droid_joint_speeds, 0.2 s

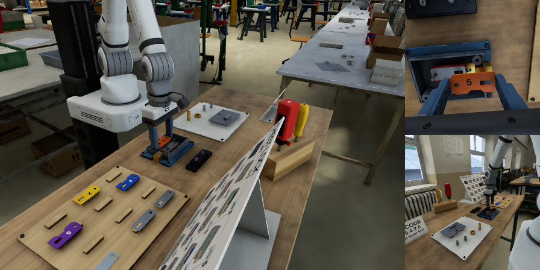R joints 28 19 128 -1 33 -27, 414 -190 62, 0 -1 -100, -1 -100 1, 64. Torso joints 508. Base. Camera 843 -729 490, -40 75 -52, 87 48 2

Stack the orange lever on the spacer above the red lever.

[-0.30, 0.01, 0.19, 0.00, -0.19, 0.30, 0.49, 0.000, 0.000, 0.000, 0.00]
